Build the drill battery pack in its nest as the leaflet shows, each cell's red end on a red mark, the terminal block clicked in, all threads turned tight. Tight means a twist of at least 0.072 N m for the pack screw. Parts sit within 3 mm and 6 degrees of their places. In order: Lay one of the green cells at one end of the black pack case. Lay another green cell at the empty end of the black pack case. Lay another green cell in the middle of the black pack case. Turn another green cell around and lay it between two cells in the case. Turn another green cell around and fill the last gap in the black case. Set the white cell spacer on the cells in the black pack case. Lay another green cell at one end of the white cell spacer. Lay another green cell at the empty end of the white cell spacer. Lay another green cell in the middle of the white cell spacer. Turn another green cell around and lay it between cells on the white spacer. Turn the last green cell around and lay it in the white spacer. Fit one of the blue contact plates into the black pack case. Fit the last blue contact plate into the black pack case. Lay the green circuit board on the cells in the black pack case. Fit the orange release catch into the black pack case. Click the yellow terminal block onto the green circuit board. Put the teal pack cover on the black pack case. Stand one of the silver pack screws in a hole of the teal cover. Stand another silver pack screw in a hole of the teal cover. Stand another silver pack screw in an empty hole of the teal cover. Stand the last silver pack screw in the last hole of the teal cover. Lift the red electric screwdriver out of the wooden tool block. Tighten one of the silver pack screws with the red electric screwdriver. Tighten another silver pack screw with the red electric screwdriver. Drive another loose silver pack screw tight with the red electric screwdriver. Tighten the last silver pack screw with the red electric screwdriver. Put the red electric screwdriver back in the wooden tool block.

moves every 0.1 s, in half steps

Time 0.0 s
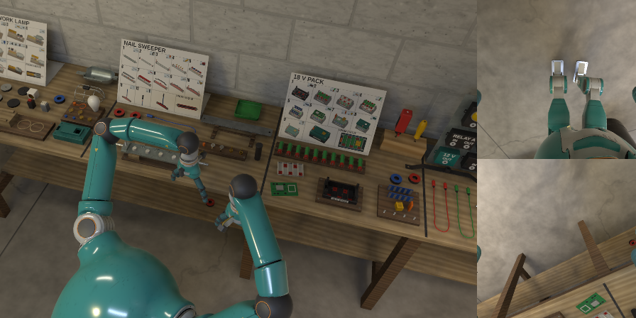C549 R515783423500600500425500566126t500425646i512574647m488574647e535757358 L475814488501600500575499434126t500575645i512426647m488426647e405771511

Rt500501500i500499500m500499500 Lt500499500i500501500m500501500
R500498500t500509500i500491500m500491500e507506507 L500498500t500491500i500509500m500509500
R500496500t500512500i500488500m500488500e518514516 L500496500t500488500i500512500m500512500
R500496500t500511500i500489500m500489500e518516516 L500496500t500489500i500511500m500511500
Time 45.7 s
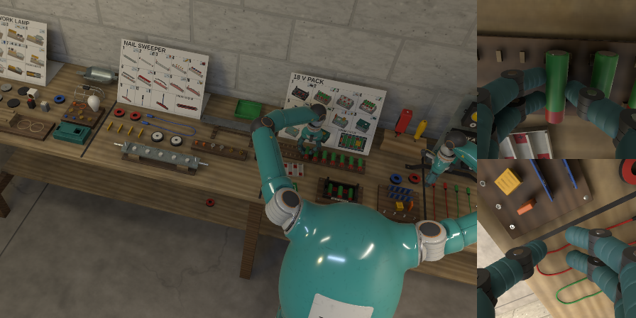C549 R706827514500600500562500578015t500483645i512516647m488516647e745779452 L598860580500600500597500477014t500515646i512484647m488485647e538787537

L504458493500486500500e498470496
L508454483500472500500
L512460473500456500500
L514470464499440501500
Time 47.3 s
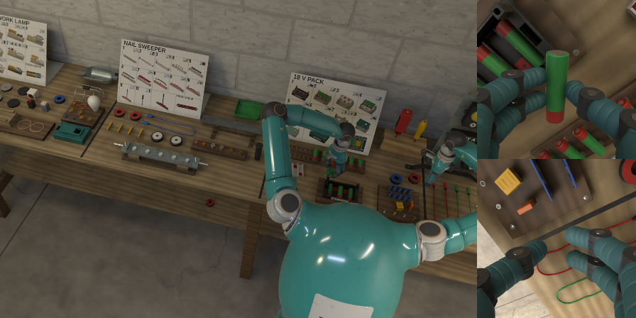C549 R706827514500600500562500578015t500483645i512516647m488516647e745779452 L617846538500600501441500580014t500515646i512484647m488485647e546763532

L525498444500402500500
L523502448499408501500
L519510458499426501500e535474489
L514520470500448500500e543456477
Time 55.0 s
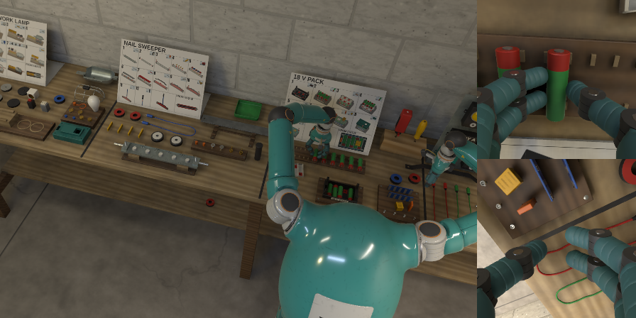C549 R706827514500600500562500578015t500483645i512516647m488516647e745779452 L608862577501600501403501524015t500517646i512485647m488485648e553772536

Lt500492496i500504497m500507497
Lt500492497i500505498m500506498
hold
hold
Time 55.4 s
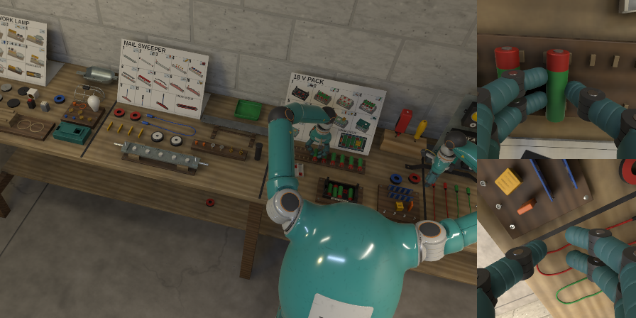C549 R706827514500600500562500578015t500483645i512516647m488516647e745779452 L607862577501600501403501524013t500515645i512485646m488485647e553772536

L500488500
L503474497500506500500
L507468487500520500500
L510468477500536500500
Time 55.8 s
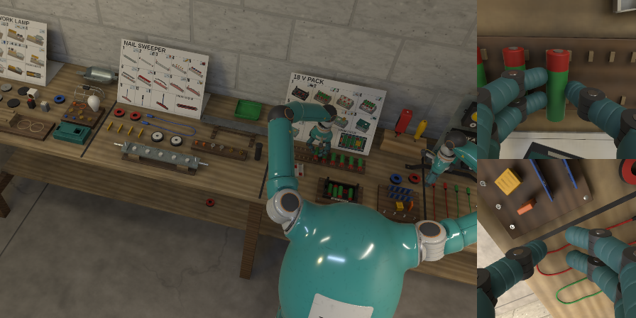C549 R706827514500600500562500578015t500483645i512516647m488516647e745779452 L608858576501600501405501530013t500515645i512485646m488485647e552770535

L516474465500558500500e498480493
L521482457500576500500
L525488449500586500500
L525494444500594500500
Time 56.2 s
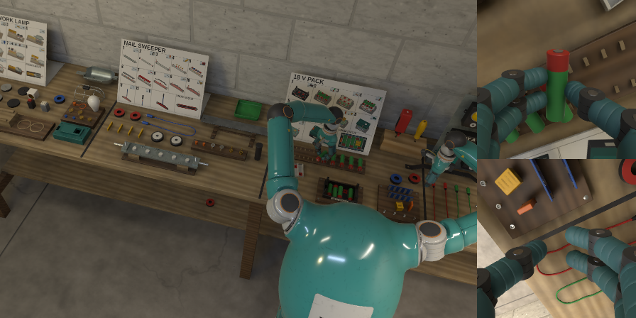C549 R706827514500600500562500578015t500483645i512516647m488516647e744779452 L612854567501600500433500574013t500515645i512485646m488485647e551767534

L526492442500596500500
L527492444500596500500
L527494444500596500500
L527494444500596500500e508498500
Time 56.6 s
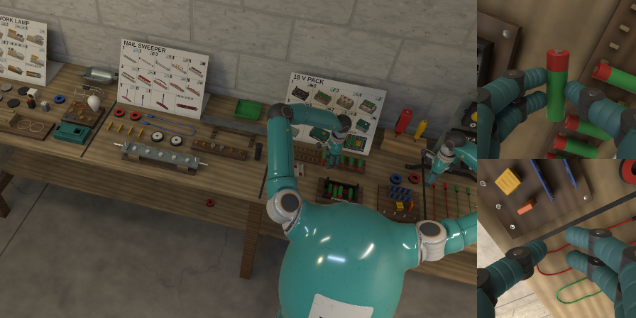C549 R706827514500600500562500578015t500483645i512516647m488516647e745779452 L618852556501600501490499599013t500515645i512485646m488485647e551767534

L526494442499596499500e510494498
L526494442499596499500
L527492444500596500500
L527494444500596500500
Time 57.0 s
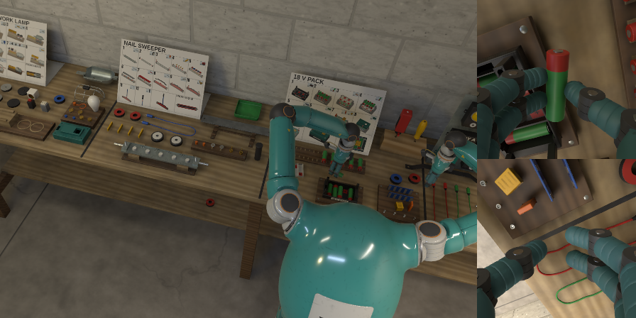C549 R706827514500600500562500578015t500483645i512516647m488516647e745779452 L623851544501600500558499581013t500515645i512485646m488485647e554766534

L527494444500598500500
L525494444500596500500
L525498447499592499500e524504500
L522504452499582499500
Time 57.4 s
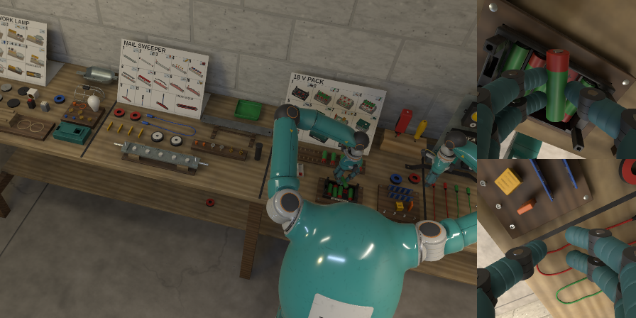C549 R706827514500600500562500578015t500483645i512516647m488516647e745779452 L630850530501600500599499514013t500515645i512485646m488485647e559768534

L518514462500564500500
L512522473500546500500
L506528484500526500500
L503526494500510500500
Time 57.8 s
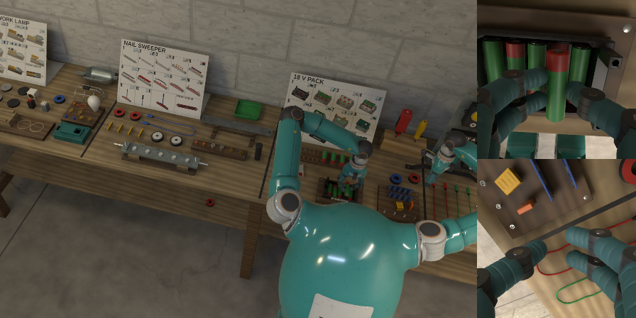C549 R706827514500600500562500578015t500483645i512516647m488516647e745779452 L633853524500600500598500479013t500515645i512485646m488485647e563771535

L501518499
hold
hold
hold
L499502499
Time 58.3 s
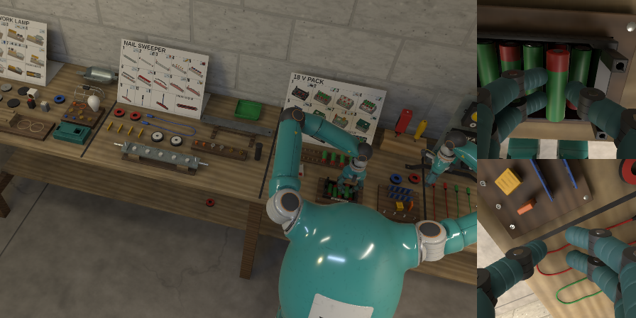C549 R706827514500600500562500578015t500483645i512516647m488516647e745779452 L633856523500600500597500477013t500515645i512485646m488485647e564772535

L499504499
L500506500
L500506500500502500500
hold
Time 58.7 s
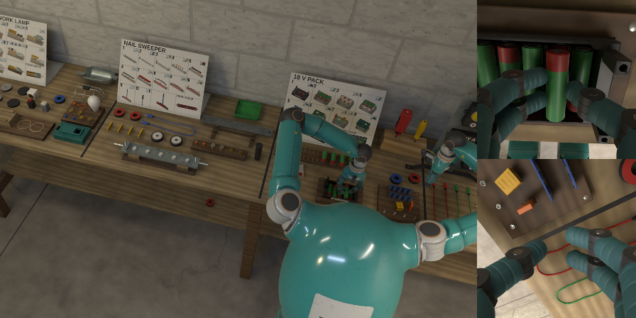C549 R706827514500600500562500578015t500483645i512516647m488516647e745779452 L633857523500600500597500476013t500515645i512485646m488485647e564773535

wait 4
L499500499
hold
hold
hold
Lt500497499i500503499m500504499
Lt500499500i500501500m500501500
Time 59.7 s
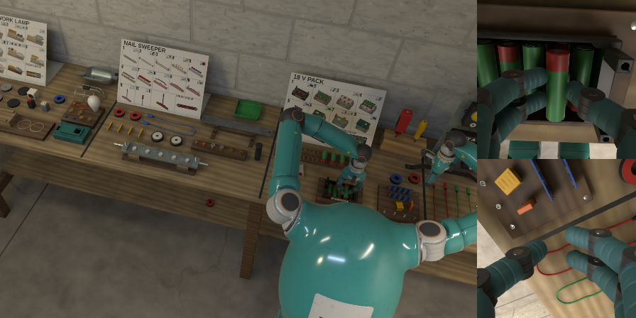C549 R706827514500600500562500578015t500483645i512516647m488516647e745779452 L633857523500600500597500476013t500515645i512485646m488485647e564773535

Lt500502500i500498500m500498500
Lt500503500i500497500m500497500
Lt500504500i500496500m500496500
Lm500496500
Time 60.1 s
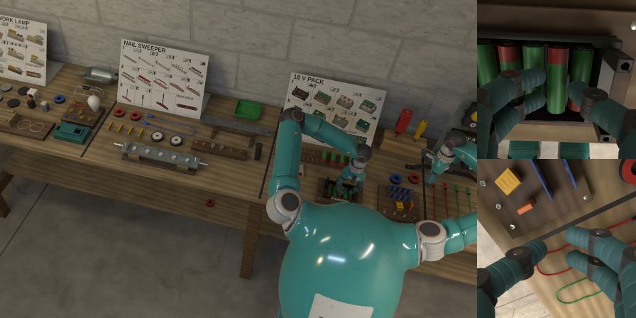C549 R706827514500600500562500578015t500483645i512516647m488516647e745779452 L633857523500600500597500476019t500518646i512482646m488483647e564773535

hold
Lt500501500
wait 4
L501500501t500498499i500501499m500502499
L503500503500498500500t500495498i500503499m500505498
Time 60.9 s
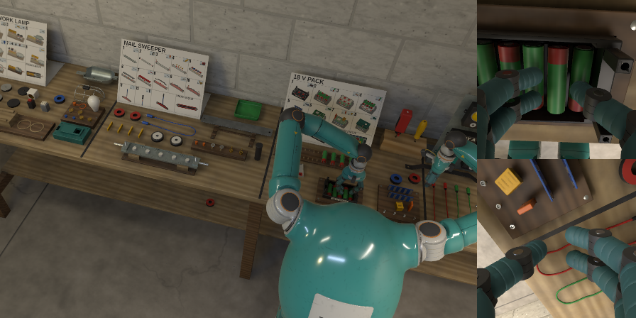C549 R706827514500600500562500578015t500483645i512516647m488516647e745779452 L633857523500600500597500476023t500520646i512481646m488480647e564773535

Lt500496500i500503500m500504500
Lt500497500i500504500m500504500
L500502500t500501501i500500501m500500501
L500504500t500497499i500502499m500502499
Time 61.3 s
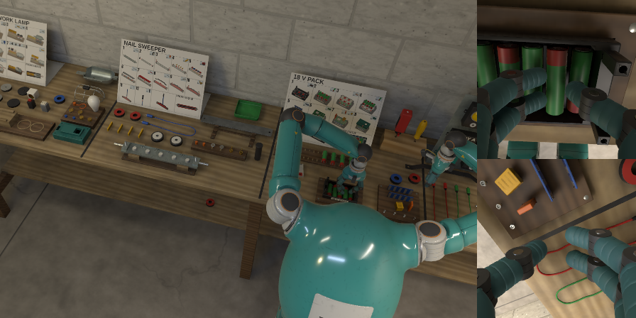C549 R706827514500600500562500578015t500483645i512516647m488516647e745779452 L633858523500600500597500477015t500516645i512484646m488484647e564773535

L500504500t500497500i500502500m500503500
Lt500496500i500504500m500505500
Lt500497501
Lt500496500i500504500m500505500
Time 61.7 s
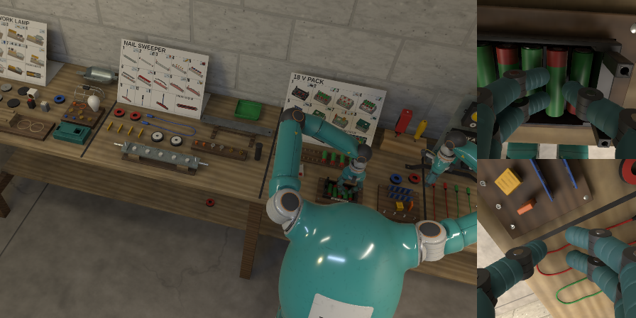C549 R706827514500600500562500578015t500483645i512516647m488516647e745779452 L633858523500600500597500477009t500513645i512487646m488488647e564773535

Lt500496500i500504500m500505500
Lt500495500i500504500m500505500
Lt500496500i500504500m500501500
Lt500496500i500504500
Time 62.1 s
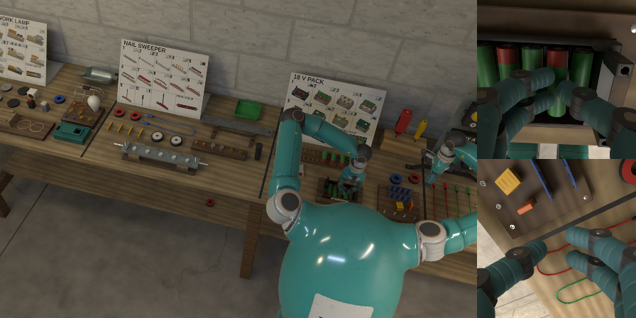C549 R706827514500600500562500578015t500483645i512516647m488516647e745779452 L633858523500600500597500477000t500508645i512491646m488491647e564773535

L501502501t500501500i500505500m500499499
L502502504t500499499i500501500m500503499
L500502506t500496498i500503498m500505498
L500500506t500494498m500506499
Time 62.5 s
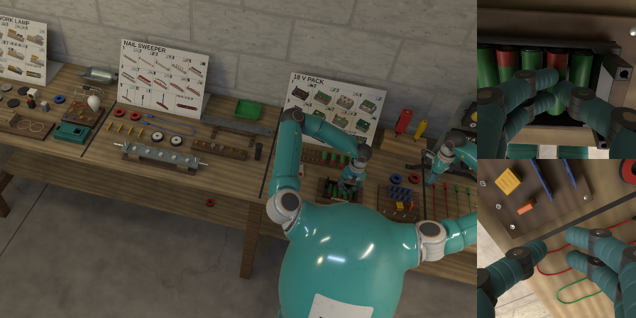C549 R706827514500600500562500578015t500483645i512516647m488516647e745779452 L633858524500600500597500477000t500508645i512493647m488492646e564774536

L502496504t500500499i500499499m500500499
L500494500t500509501i500492501m500493501
L498492496t500514501i500489501m500488501
L497490492i500490501m500489501
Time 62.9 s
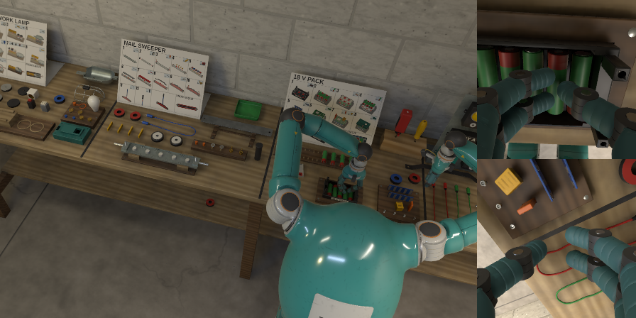C549 R706827514500600500562500578015t500483645i512516647m488516647e745779452 L633857524500600500597500477006t500512645i512489646m488489646e564773535

hold
hold
L500500500
Li500499500
L500496500
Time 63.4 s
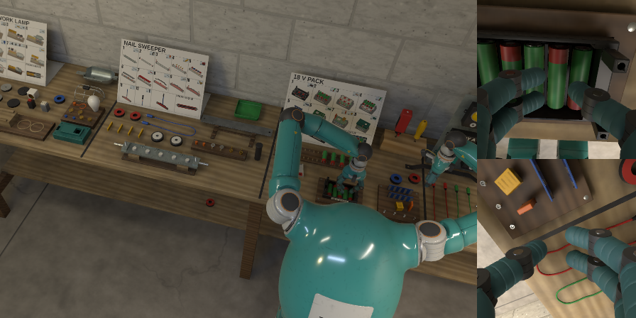C549 R706827514500600500562500578015t500483645i512516647m488516647e745779452 L633856523500600500597500477019t500519645i512483646m488482647e563772535

L500484500
L499470501
L489458506e480472492
L475456515500498500500t500505500i500496500m500495500
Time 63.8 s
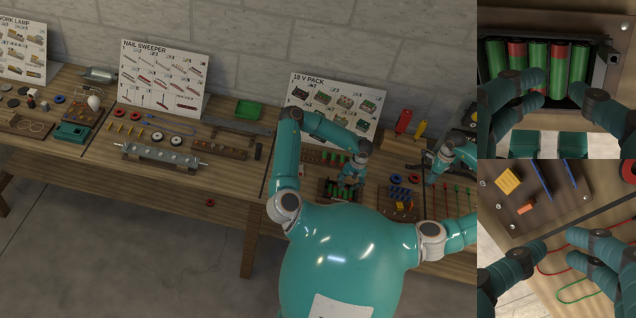C549 R706827514500600500562500578015t500483645i512516647m488516647e745779452 L633852524500600500597500477019t500519645i512482647m488482647e561769534

L456468527500496500500t500513500i500487500m500487500
L438488538500494500500t500521500i500479500m500479500
L416500553500492500500t500525500i500474500m500474500
L399506562499492501500t500527500i500472500m500472500e401504490
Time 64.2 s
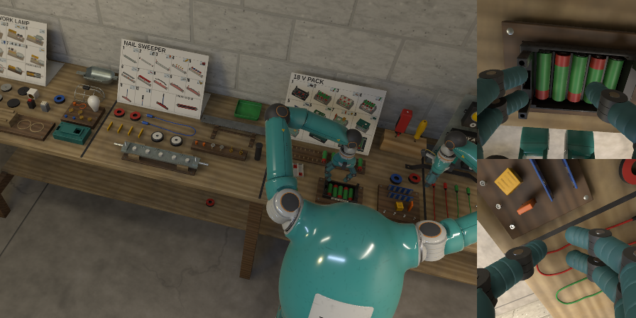C549 R706827514500600500562500578015t500483645i512516647m488516647e745779452 L619846532501600500598499481057t500538646i512464647m488464647e546767534

L392510567499490501500t500525500i500472500m500472500
L390510570500490500500t500522500i500475499m500476499
L388510571500490500500t500513500i500484499
L391512568500490500500t500510499m500492499e419510469
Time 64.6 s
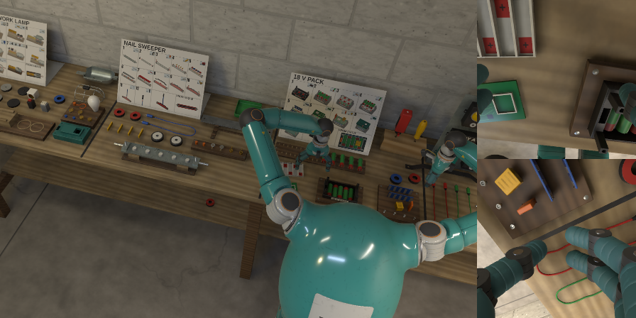C549 R706827514500600500562500578015t500483645i512516647m488516647e745779452 L595848547501600500599499489114t500565646i512434647m488434647e524770529

L407516556500492500500t500505500
L428518545501494501500
L459524527500496503500t500501500
L481526512
